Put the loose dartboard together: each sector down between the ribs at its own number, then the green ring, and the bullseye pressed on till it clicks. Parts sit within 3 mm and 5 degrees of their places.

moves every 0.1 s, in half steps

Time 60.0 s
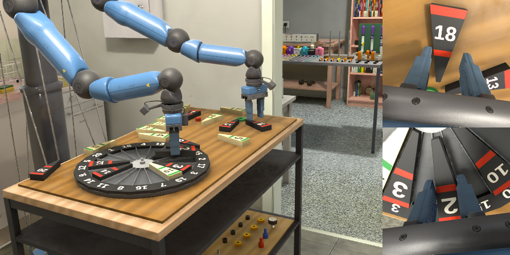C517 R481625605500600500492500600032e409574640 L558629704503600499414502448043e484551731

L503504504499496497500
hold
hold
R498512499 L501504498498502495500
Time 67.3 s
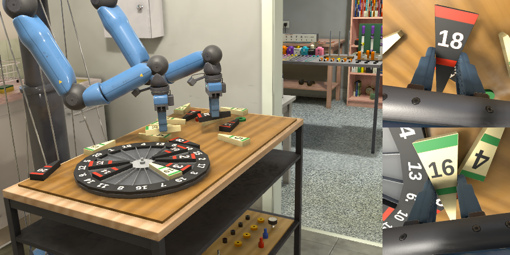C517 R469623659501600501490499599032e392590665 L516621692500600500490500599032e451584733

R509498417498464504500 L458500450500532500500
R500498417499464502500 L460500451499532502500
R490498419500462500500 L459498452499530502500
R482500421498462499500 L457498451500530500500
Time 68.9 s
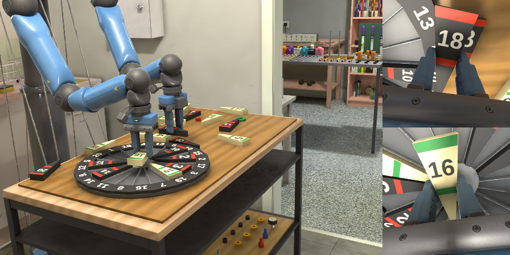C517 R457623594500600500405500530032e393585640 L479621647500600500575500566032e438581714

R500498426500464500500 L459498452499530502500
R499498432500464500500 L460498455500532500500
R500500442498462499500 L465498459500530500500
R502508456498466499500 L474498471500528500500
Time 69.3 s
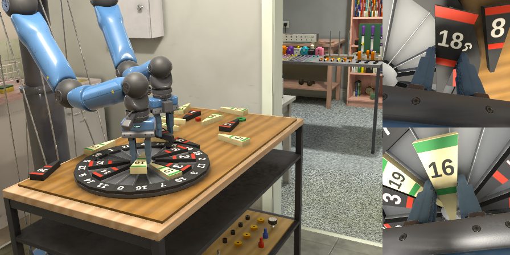C517 R457624579500600500400500502032e396579631 L471621638500600500589500546032e435578708

R500514469500472500500 L483498480500524500500
R500512487500484500500 L492498489
hold
hold
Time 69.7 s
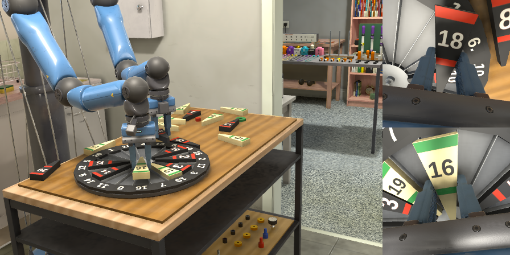C517 R457626576500600500400500492032e397577629 L469621636500600500592500539032e435577706

R500498500
hold
R500500500 L499500502500502500500
R499512502
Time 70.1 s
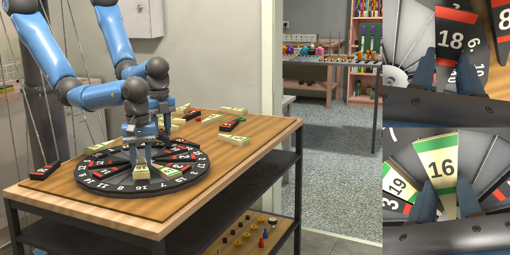C517 R457626576500600500400500492032e397577628 L469621636500600500592500538032e435577706

R497524501
R497524501
R500520500
R500514500
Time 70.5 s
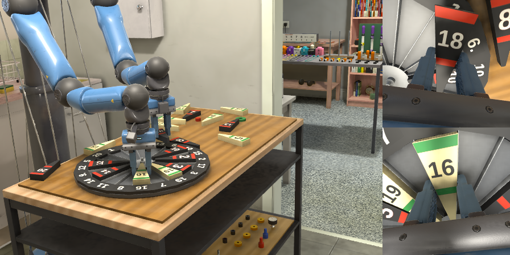C517 R457631576500600500400500492032e397578629 L469621636500600500592500538032e435577707

R500508500498500499510
R500504500498500499507
hold
hold
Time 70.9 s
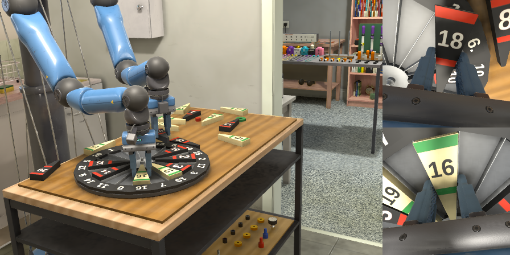C517 R457632576500600500400500492039e397578629 L469621636500600500592500538032e435577707

hold
hold
R500494500 L498498499
R499474502 L487498495
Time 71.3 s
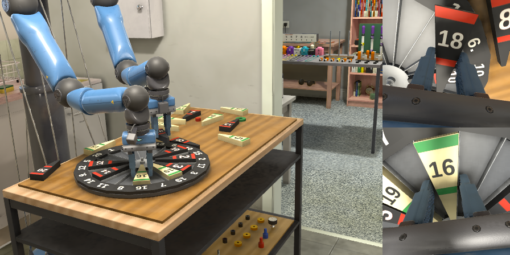C517 R457631576500600500400500492039e397578629 L469621636500600500592500538032e435577706

R496454498500502500500 L473500491501500503500
R485466486500508500500 L460500486
R470488471500516500500 L450500479503500504500
R452498458502522501500 L443500475504500506500
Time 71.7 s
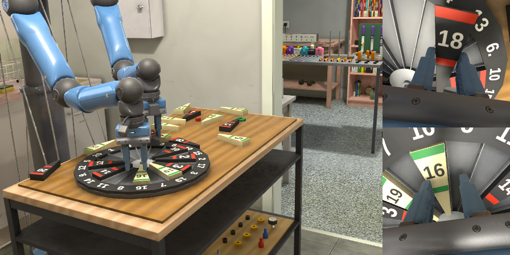C517 R452626572500600500400500501039e395578628 L459621632497600502592502538032e432576705

R440498445502524501500 L438498475
R441498443500524500500 L440500476502500505500
R445498450500522500500 L447506480502500505500
R456498462500520500500 L463516485
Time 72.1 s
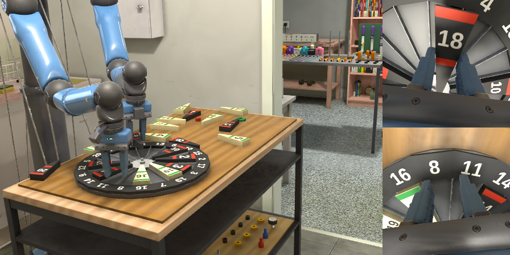C517 R439625560500600501402500519039e390578622 L447622627494600503592504538032e428575701

R471498474498518499500 L473524491501500503500
R487498486 L488516496
R496500495 L498506499
L499500502
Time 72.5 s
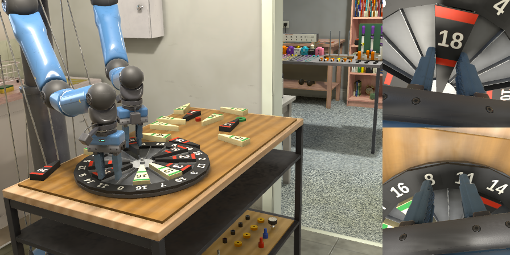C517 R437625558500600500403500525039e388578621 L445625626493600504592505538032e426574700

hold
L500500500
L500512500
L502522501
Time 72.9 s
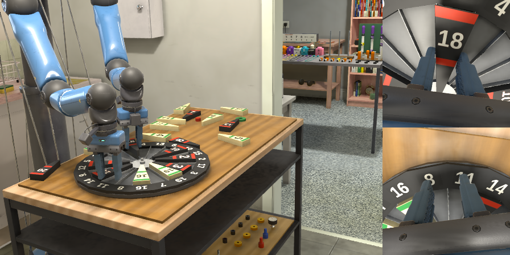C517 R437625558500600500403500524039e388578621 L445627626493600504592505538032e426574700

L501524503
L499520502
L500514500
L500510500500500500510
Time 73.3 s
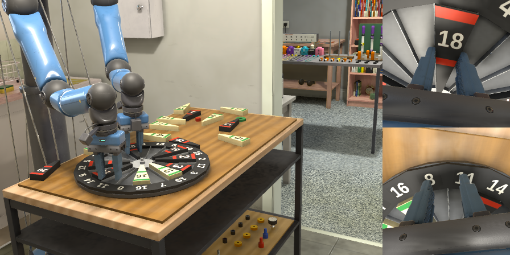C517 R437625558500600500403500524039e388578621 L445631626493600504592505538032e426575701

L499504502500498500507
hold
L500500500
hold
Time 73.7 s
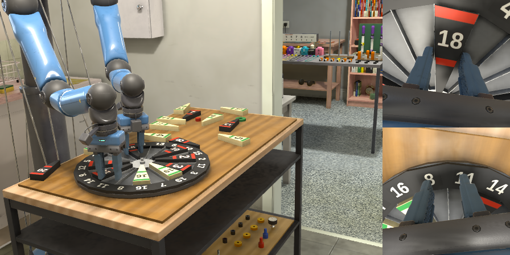C517 R437625558500600500403500524039e388578621 L445632626493600504592505539039e426575701

hold
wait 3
L500476500
L501456503500502500503
L503468515500504500500
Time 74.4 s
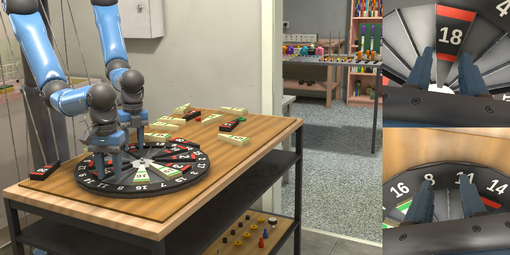C517 R437625558500600500403500524039e388578621 L445627626493600504592505539039e426575701

L508488533500506500500
L513498549500510500500
L516500562498510499500
L517500567498510499500
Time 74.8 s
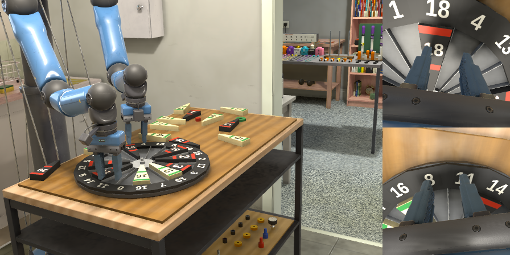C517 R437625558500600500403500524039e388578621 L447625636493600503594505533042e426581709

L518500570499510497500
L517500572497510496500
L518502570495510497500
L525502557495510497500
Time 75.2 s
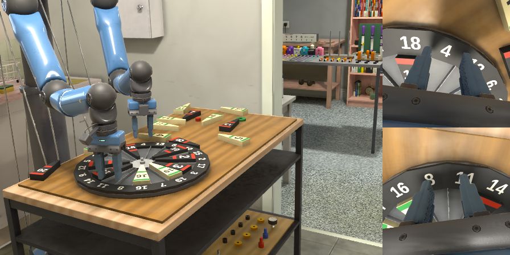C517 R437625558500600500403500524039e388578621 L451625652496600500597504525042e424589723

R500498504500502500503 L531500545495510497500
R503500520500512500500 L537500532496510498500
R508500538500520500500 L544502524501510498500
R513500558500526500500 L548500525501508498500
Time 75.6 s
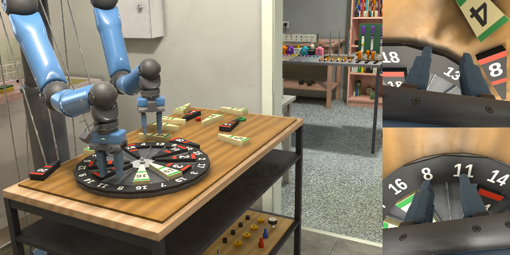C517 R437625562500600500405501532042e388580624 L460626660497600498598503517042e425591728

R516500575502530501500 L551498528501508498500
R516500587502532501500 L551500533501510498500
R517500594500532500500 L553500536501510498500
R518500597500532500500 L556498540501510498500
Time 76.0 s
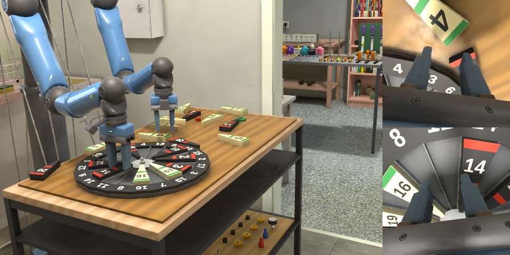C517 R441625580500600500416500554042e386586635 L471626667498600499599502510042e429591730

R519500595502532501500 L557498542499510497500
R519500595502532501500 L554500552499510497500
R523500592500530500500 L551500562500510496500
R533500589501530498500 L549500572500510496500
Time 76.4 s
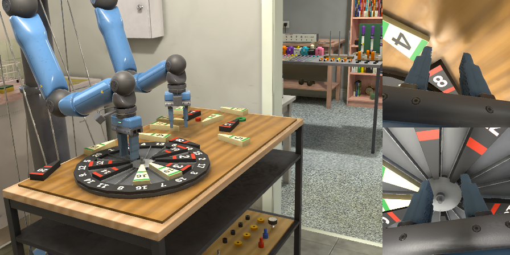C517 R446625601500600499431500573042e383590646 L484626678500600498600500502042e432592735

R543500583503532499500 L544498581498510495500
R545500584502532501500 L541498586498510495500
R543498587500532500500 L538500589500510496500
R539500592500532500500 L533500593500510496500
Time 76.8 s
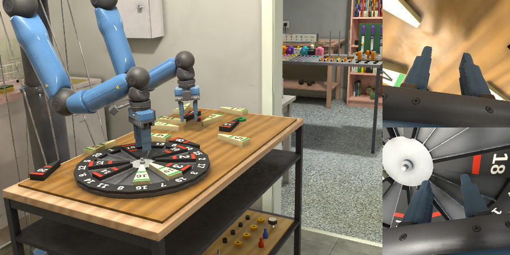C517 R456625621500600499451500587042e386591652 L493625697503600497600497494042e431594743

R537500595503532499500 L531498599501508494500
R531498599503532499500 L527498601503508495500
R525498600500532500500 L522498603505510496500
R520500602500532500500 L514500604504510497500
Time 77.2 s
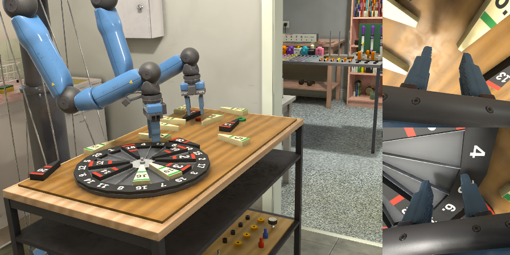C517 R463625642500600499474500597042e388591659 L499625720506600498599493487042e427596751

R517500603501532498500 L509500606504510497500
R511500602503532499500 L503498605505510496500
R505500601502532501500 L497498604504510497500
R498500600500532500500 L489500600504510497500
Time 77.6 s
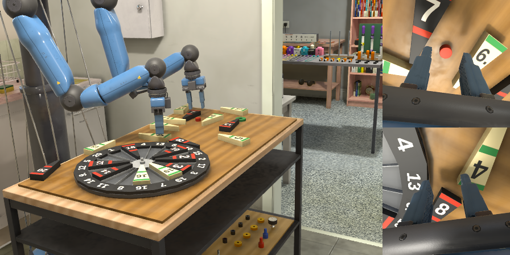C517 R465626665500600500498500600042e389591666 L500625743508600499597492479042e423597757

R495500598501530498500 L484500597504510497500
R489500596503530499500 L478500592505508498500
R489498593502532501500 L473498585504508500500
R500498592502532501500 L468498580504510500500
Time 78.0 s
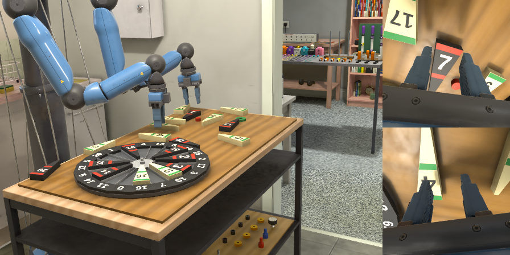C517 R463626687500600500522500598042e389591673 L495625764509600500596491472042e417598760

R512500591500532500500 L466500575504510500500
R516506587500532500500 L466506563504510502500
R517510576503532499500 L469512552503510504500
R513516558503528499500 L475520536501508507500
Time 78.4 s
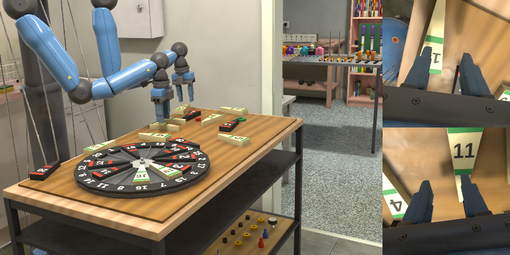C517 R467627706500600500545500589042e394588681 L488626779508600501593493464042e411598760

R507520539500524500500 L481522524500506509500
R503512520500514500500 L490514511
L497504501501502503500
hold
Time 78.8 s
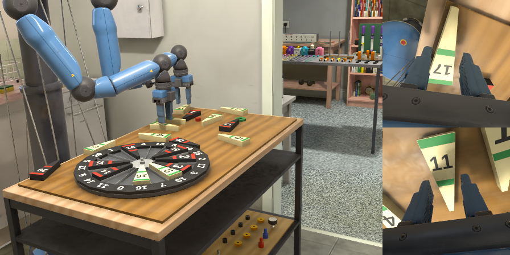C517 R468629712500600500555500583042e395586683 L486630782504600501592497461042e411598760

L500498500
hold
R500500500
R500508500 L500502500
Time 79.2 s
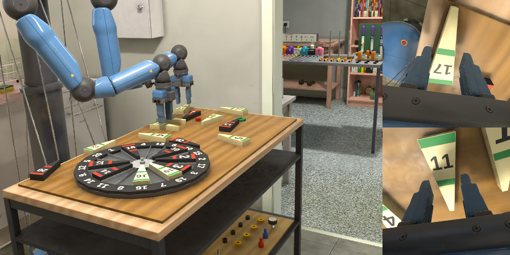C517 R468630712500600500555500584042e395587683 L486630782504600501592497461042e411598760

R500520500 L499508502499500502500
R498526499 L499514502497500505500
R498520499 L500516500497498505500
R500510500 L500516500
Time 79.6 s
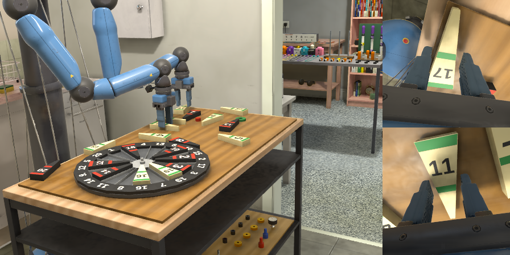C517 R468634711500600500555500584042e394587683 L486633782501600500592499462042e412598760

R500504500 L500514500501500503500
L500510500
L500504500
hold
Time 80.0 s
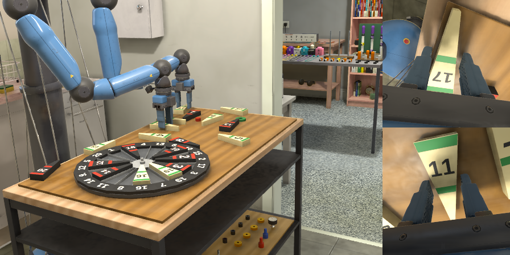C517 R468635711500600500555500584042e394587683 L486635782500600500592500462042e412598760

hold
R500498500500500500485 L500498500500500500485
hold
L500500500
R500500500
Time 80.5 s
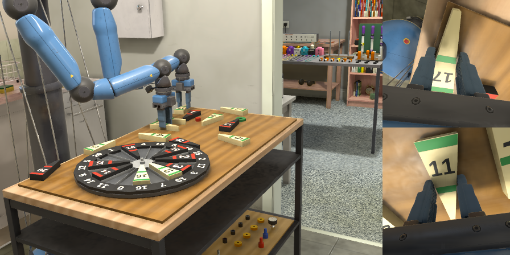C517 R468635711500600500555500584032e394587683 L486634782500600500592500462033e412598760

hold
hold
R500486500500500500493 L500484500500500496493
R500464500500500500504 L500458500504500488504
R500448500 L498440499505500482500
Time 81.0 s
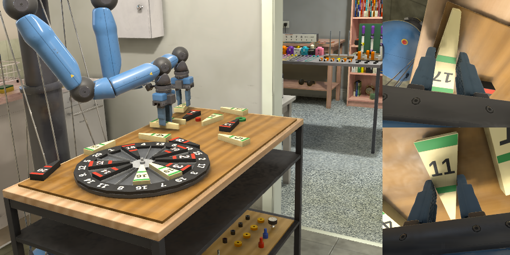C517 R468631711500600500555500584032e394587683 L486630782504600501592497462032e411598760

R498442499 L498434499506500479500
R498456499 L497448501505500485500
R500480500 L500476500502500492500
hold
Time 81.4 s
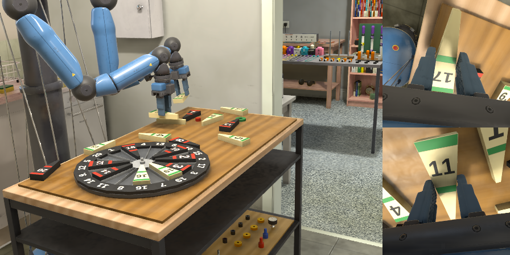C517 R468622711500600500555500584032e396586683 L485620782516599505591487461032e408598759

hold
R500500500
hold
hold
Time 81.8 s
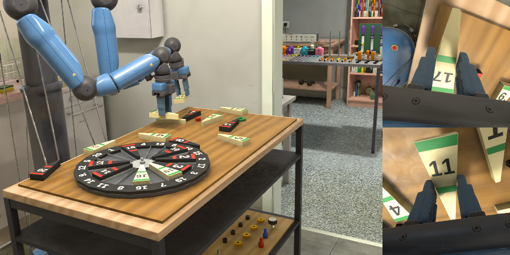C517 R468622711500600500555500584032e396586683 L486620782516599505591487461032e408598759

hold
hold
B500494500
B500484500
